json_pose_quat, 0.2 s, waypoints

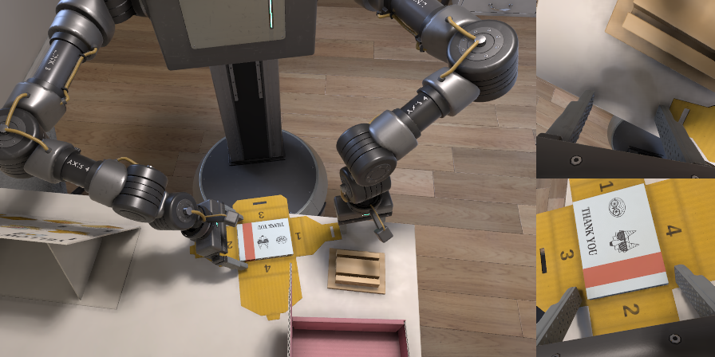R 521 -48 17, -1 51 -86, 100 2 0, 106. L 515 229 16, 0 10 -99, 3 -99 -10, 70. Base. Camera 902 29 905, -52 0 -86, 10 99 -5
{"right": {"position": [0.521, -0.048, 0.017], "rotation": [0.190, -0.675, -0.688, -0.187], "gripper": 0.106}, "left": {"position": [0.515, 0.229, 0.016], "rotation": [0.051, -0.999, -0.014, 0.000], "gripper": 0.070}, "base": [0.000, 0.000, 0.000]}

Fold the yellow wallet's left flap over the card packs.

{"right": {"position": [0.520, -0.049, 0.012], "rotation": [0.187, -0.677, -0.688, -0.184]}, "left": {"position": [0.515, 0.223, 0.014], "rotation": [0.052, -0.999, -0.011, 0.003]}}
